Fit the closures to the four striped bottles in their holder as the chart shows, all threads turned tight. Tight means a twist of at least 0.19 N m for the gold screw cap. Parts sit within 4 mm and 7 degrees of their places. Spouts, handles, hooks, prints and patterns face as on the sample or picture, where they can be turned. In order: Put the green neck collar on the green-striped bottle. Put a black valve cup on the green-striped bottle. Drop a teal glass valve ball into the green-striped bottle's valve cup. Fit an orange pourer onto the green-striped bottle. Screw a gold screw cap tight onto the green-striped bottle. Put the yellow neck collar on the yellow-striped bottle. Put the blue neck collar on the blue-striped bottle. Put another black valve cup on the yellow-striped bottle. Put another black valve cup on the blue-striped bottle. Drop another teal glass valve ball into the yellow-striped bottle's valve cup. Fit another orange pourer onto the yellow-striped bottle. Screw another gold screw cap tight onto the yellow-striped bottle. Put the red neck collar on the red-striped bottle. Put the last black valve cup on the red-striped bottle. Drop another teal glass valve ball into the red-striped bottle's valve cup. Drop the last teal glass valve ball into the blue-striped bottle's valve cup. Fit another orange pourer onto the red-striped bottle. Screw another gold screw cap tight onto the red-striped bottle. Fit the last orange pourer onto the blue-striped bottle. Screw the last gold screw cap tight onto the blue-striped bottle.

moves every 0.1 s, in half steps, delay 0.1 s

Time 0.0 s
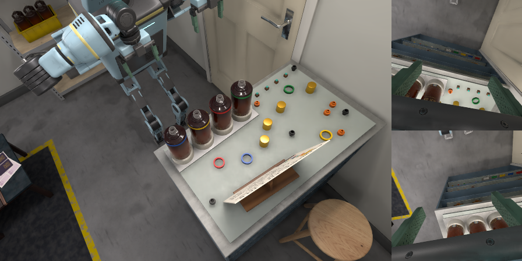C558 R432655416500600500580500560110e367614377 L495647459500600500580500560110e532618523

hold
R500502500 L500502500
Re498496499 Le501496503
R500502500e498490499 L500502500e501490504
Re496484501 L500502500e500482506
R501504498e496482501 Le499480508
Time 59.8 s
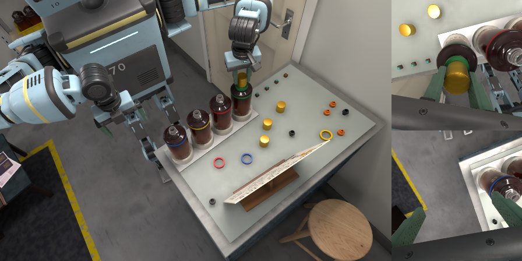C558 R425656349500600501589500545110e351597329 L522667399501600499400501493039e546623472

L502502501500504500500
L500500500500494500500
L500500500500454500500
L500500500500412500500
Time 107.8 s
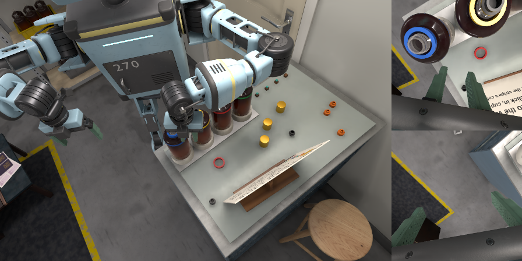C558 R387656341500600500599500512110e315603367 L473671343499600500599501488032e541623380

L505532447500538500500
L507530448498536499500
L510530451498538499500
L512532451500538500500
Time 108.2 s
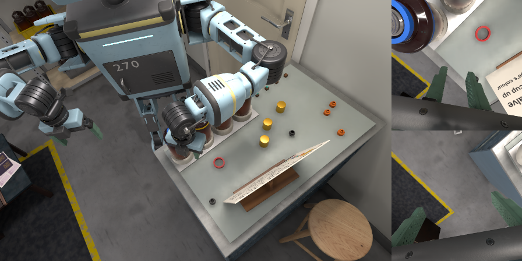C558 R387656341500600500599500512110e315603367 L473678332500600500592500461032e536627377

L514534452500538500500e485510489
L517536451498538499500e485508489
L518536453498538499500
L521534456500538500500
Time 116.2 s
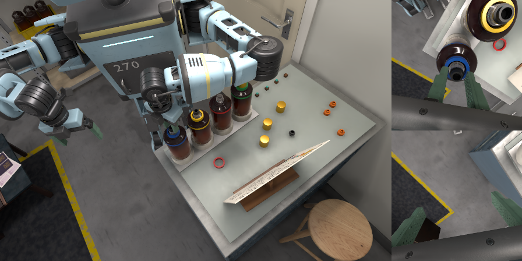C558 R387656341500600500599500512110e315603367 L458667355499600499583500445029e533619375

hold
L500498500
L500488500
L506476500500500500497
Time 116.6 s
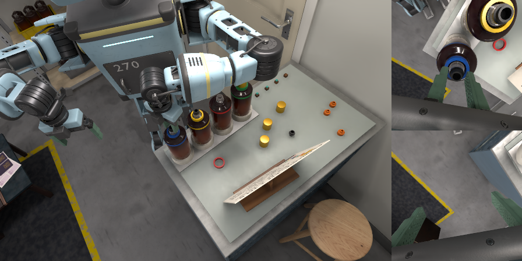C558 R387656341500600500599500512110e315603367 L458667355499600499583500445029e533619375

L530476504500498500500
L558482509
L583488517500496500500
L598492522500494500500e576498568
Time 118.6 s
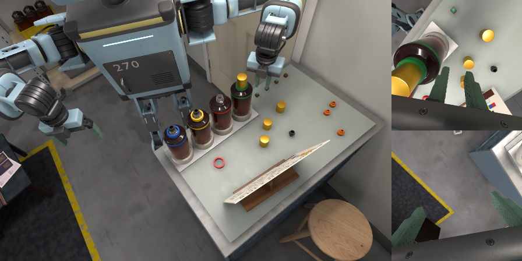C558 R387656341500600500599500512110e315603367 L541673396500600499591500459026e569627469

L555554573501494498500
L551556574501494498500e452502585
L547556575500494500500e450504578
L543558573500494500500e451500570
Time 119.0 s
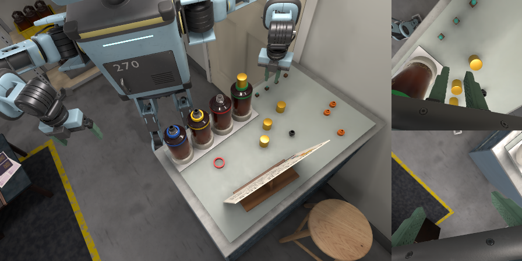C558 R387656341500600500599500512110e315603367 L553684412500600499593499463026e560627490

L541560573e452496560
L538564574500496500500e454498550
L533564570500494500500e458500543
L529566565e468504532
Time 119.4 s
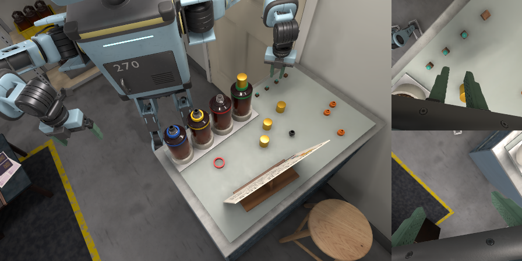C558 R387656341500600501599500512110e315603366 L562698428500600499594500466026e549627503

L519558544501498498500e484506516
L511544523e494506504
L505524510e500504500
L501508503
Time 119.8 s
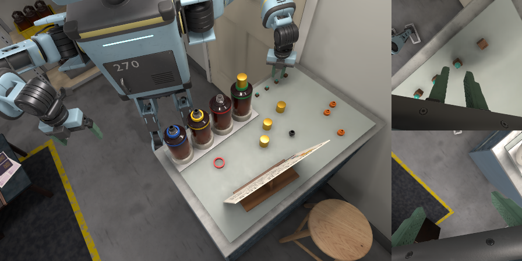C558 R387656341500600500599500512110e315603367 L567709438500600499595499468026e545628508

hold
hold
L500510500
L500518500
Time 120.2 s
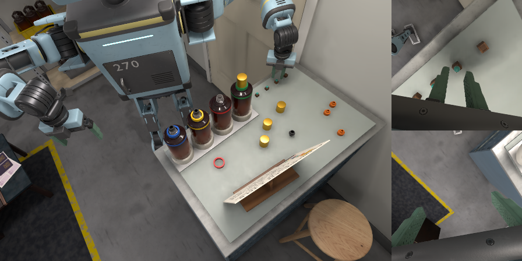C558 R387656341500600501599500512110e315603367 L567711439501600499595499468026e545628508

L500522500
L500522500
L500516500
L500510500
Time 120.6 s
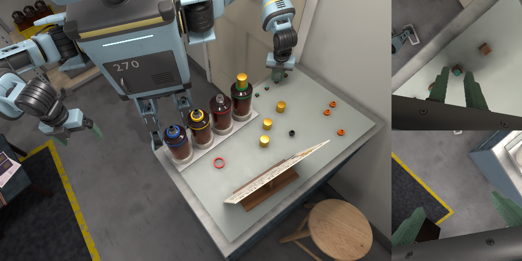C558 R387656341500600500599500512110e315603367 L567716439501600499595499468026e546629507

hold
hold
L500500500500500500483
hold
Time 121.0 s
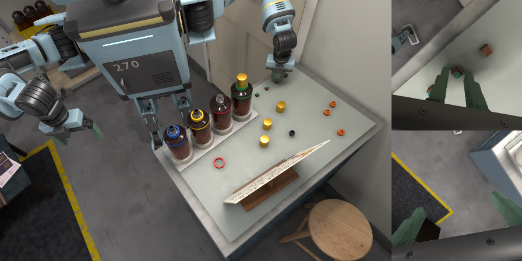C558 R387656341500600500599500512110e315603367 L567717438501600499595499468026e547629506

hold
hold
hold
hold
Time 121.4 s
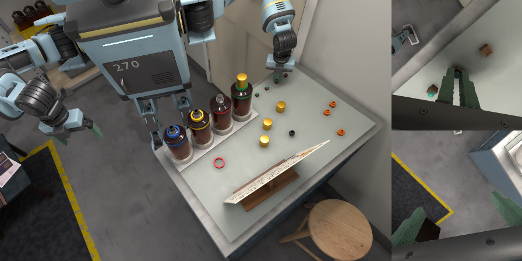C558 R387656341500600500599500512110e315603367 L567717438501600499595499468010e547629506

L498482493e497502501
L495462484e498500499
L487444462e510494489
L481432443e525494475
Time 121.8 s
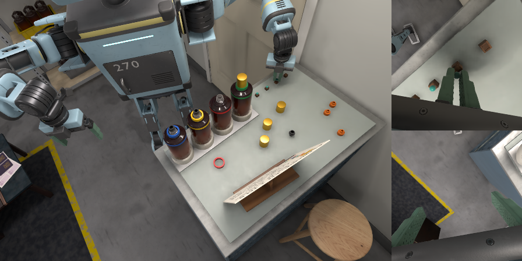C558 R388656341500600500599500512110e315603367 L567713437501600499595499468010e546629506

L475430428e536498461
L469434422e544502451
L463438420e548504440
L463438422e547504436
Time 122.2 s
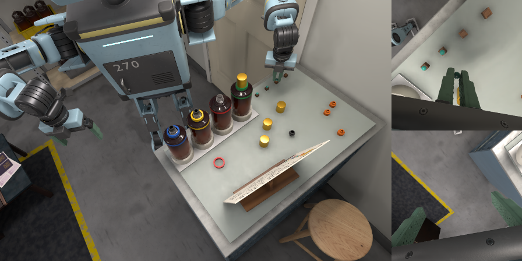C558 R387656341500600501599500512110e315603367 L561698423501600499595499468010e553628499

L458442425e546502427
L454442423e546500420
L449444426e542498413
L444444428e538496405
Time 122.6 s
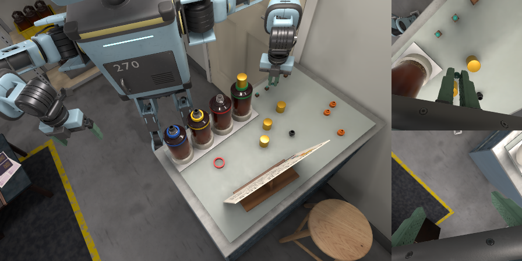C558 R387656341500600501599500512110e315603367 L554687408501600499595499468010e563629483

L437446430
L434448433
L426458437
L419462439
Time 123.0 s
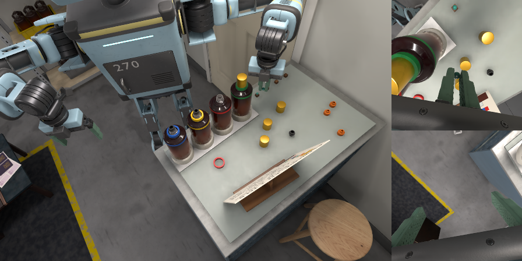C558 R387656341500600500599500512110e315603367 L539673391501600499595499468010e571627462

L415470444
L412478449
L405482456
L401484461e478474389
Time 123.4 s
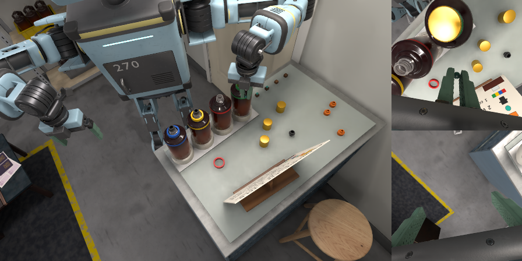C558 R387656341500600500599500512110e315603367 L523667380501600499595499468010e572624436

L400486466
L398486472
L396490478
L402490484
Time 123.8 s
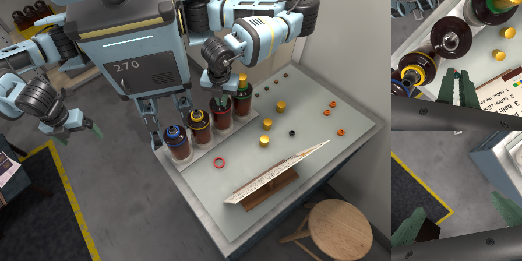C558 R387656341500600500599500512110e315603367 L502663373501600499595499468010e565618411

L417492491
L434494495
L463498496
hold
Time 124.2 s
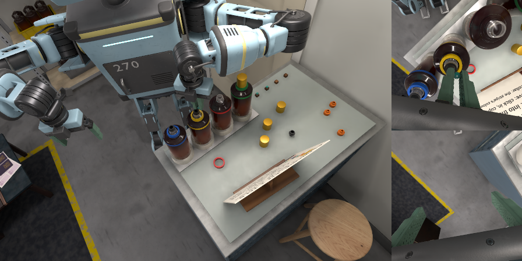C558 R387656341500600500599500512110e315603367 L480661370501600499595499468010e553615394

hold
hold
hold
hold
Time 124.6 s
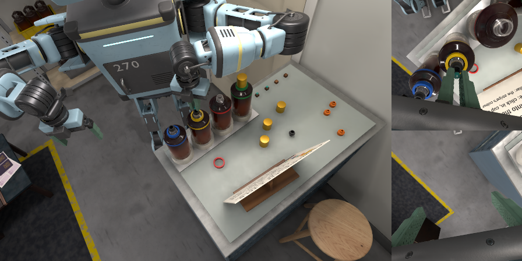C558 R388656341500600500599500512110e315603367 L479661369500600499595499468010e553615393

L499508502
L501514503
L502516501
L500512500500500500512
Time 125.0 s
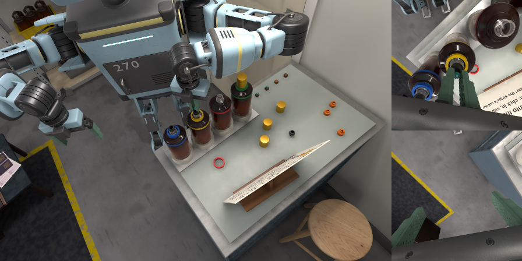C558 R387656341500600500599500512110e315603367 L479663370500600499595500468010e553616393

L500508500e501496503
hold
hold
hold
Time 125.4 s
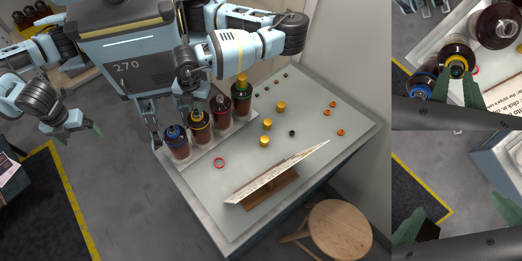C558 R387656341500600500599500512110e315603367 L479665370500600499595499468022e553616393

hold
L498496499
L504490501500498500507
L528482505
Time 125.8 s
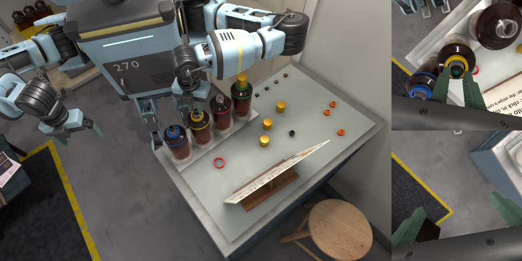C558 R387656341500600500599500512110e315603367 L479665370500600499595500468022e553616393

L557480513
L584486520
L600494523
L608504524500498500500
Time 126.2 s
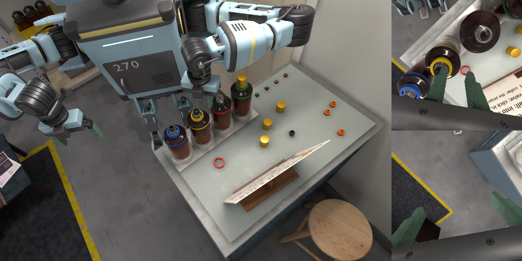C558 R387656341500600500599500512110e315603367 L490661372500600499595500469029e560616404

L606514523
L604522524500498500500
L604526524
L604528524501498498500
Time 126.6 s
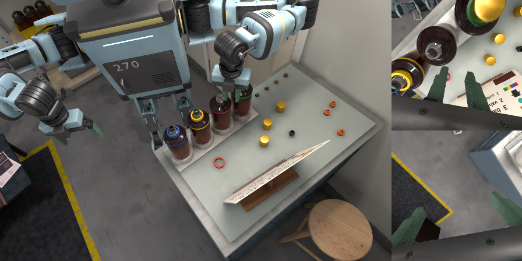C558 R387656341500600500599500512110e315603367 L510663376500600499595500470029e570622428

L602530524
L601534521501498498500
L599534520500498500500
L601536521500498500500
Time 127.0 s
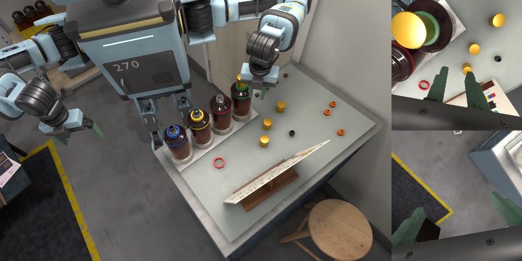C558 R387656341500600500599500512110e315603367 L535670382500600499596500471029e572625450

L600536523e493514559
L600538523501498498500e491510552
L599538520e492506544
L598540522501498498500
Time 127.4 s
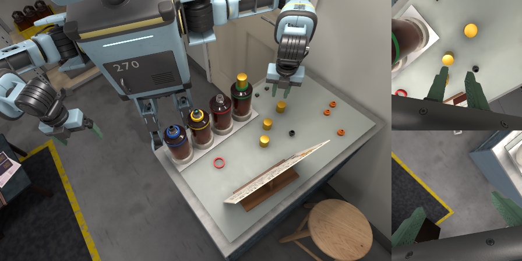C558 R387656341500600501599500512110e315603367 L557678386500600499596500472029e571627463

L597540520500496500500
L599542520
L598542522
L598544522499498497500
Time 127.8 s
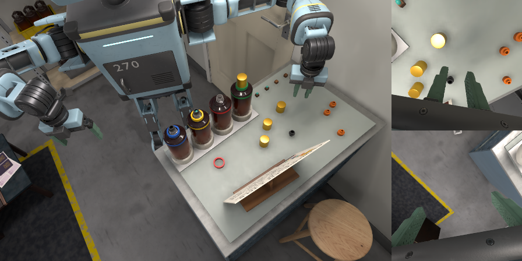C558 R387656341500600500599500512110e315603367 L578687391499600500597501474029e569627468

L597544520e503506492
L595546519e503506484
L593548519500498500500e508506471
L587556519
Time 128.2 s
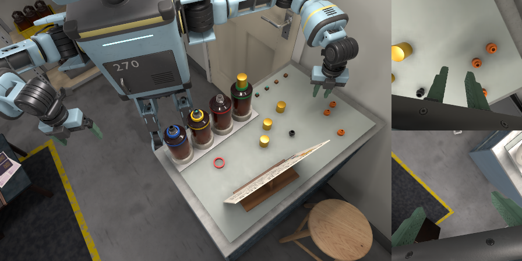C558 R388655341500600500599500512110e315603367 L600696395500600499597500475029e570628466

L580550512497498497500
L559554513
L534542507
L515524501
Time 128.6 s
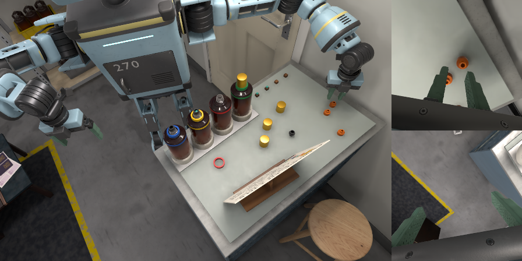C558 R387656341500600500599500512110e315603367 L615707399500600499597500476029e571629458

hold
hold
hold
hold
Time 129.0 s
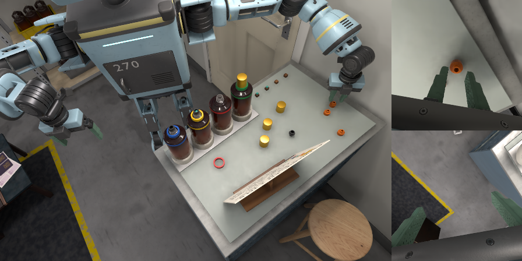C558 R387656341500600500599500512110e315603367 L618711399500600499597499476029e572629456

L498510499
L498518499
L500522500
L502522501
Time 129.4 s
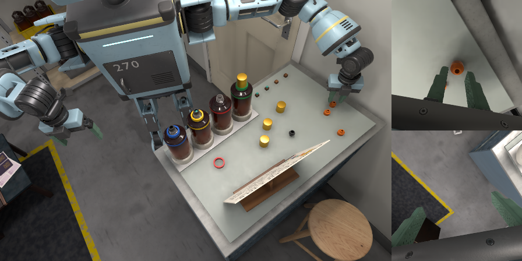C558 R387656341500600500599500512110e315603367 L618713399500600499597499477029e572629455

L500516500
L500510500
hold
hold
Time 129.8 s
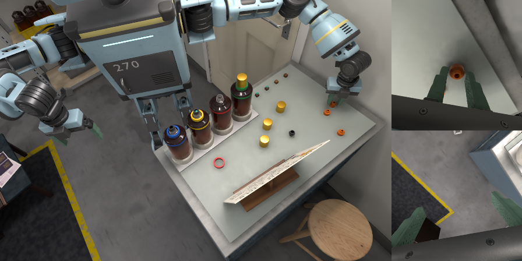C558 R387656341500600500599500512110e315603367 L618717399500600499597499476029e572630453

L500500500500500500471
hold
hold
hold
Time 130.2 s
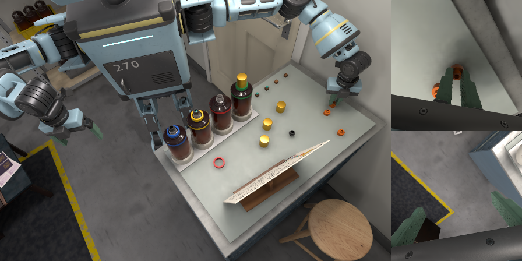C558 R387656341500600500599500512110e315603367 L618717399500600499597499476012e572630453

hold
hold
L488482498
L473462493
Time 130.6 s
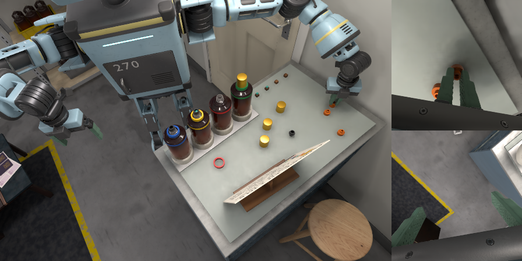C558 R387656341500600500599500512110e315603367 L618717399500600499597499476012e572630453

L449450489
L425444483
L410444480501500503500
L404448478e493502534
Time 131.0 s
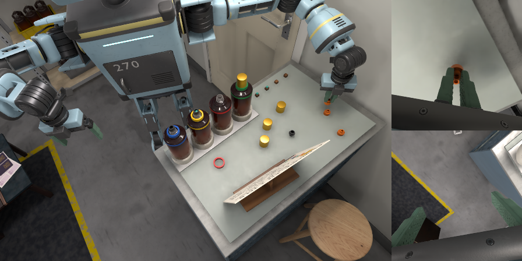C558 R387656341500600500599500512110e315603367 L610709398501600499597499477012e571628462

L402454478
L400454477
L399458479
L400458477
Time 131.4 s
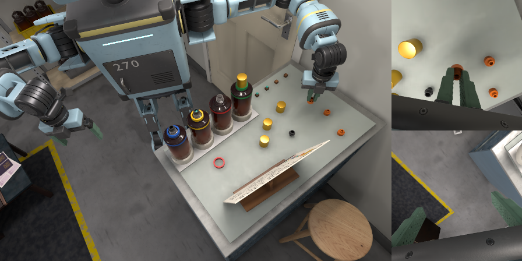C558 R387656341500600500599500512110e315603367 L587696393500600499597499477012e569628468

L396458476
L396460476
L398462476
L398462476
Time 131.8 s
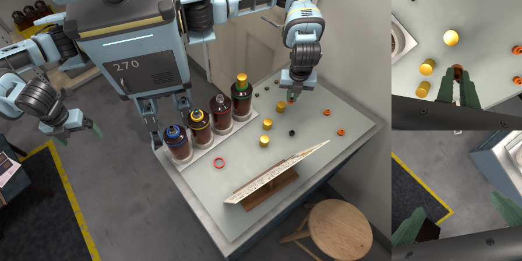C558 R387656341500600500599500512110e315603367 L565687388500600499597500477012e570627465

L398460476
L398460476
L398460476
L398460478
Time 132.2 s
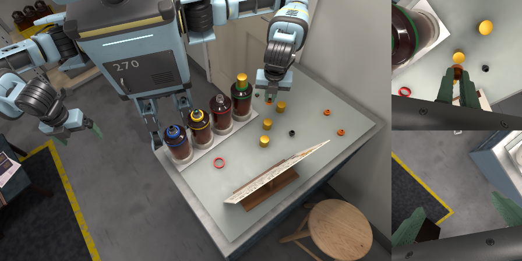C558 R387656341500600500599500512110e315603367 L543678383500600499597500477012e572626455

L396460478
L398462476
L398460476e486474396
L398460476
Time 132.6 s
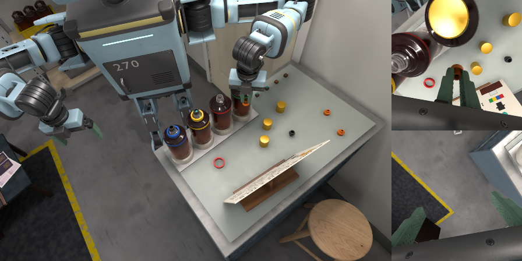C558 R387656341500600500599500512110e315603367 L521670378500600499597500476012e572625436

L398462476
L396464476
L398470476
L402476478
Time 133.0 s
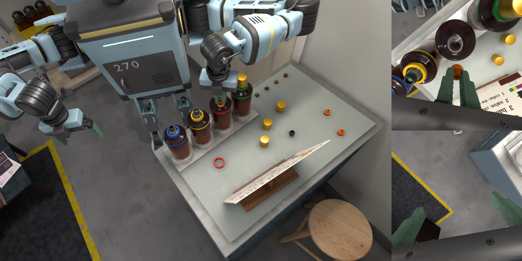C558 R387656341500600500599500512110e315603367 L498662374500600499597500476012e565618412

L417484483
L439490486e456478447
L468494494
hold
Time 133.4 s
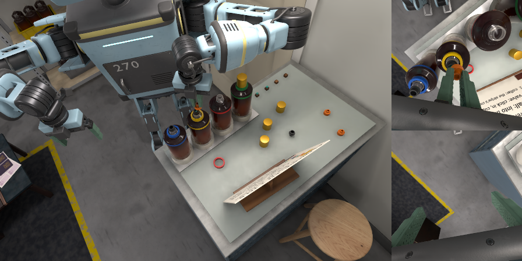C558 R387656341500600501599500512110e315603367 L480658370500600500597500476012e553612395

hold
hold
hold
hold
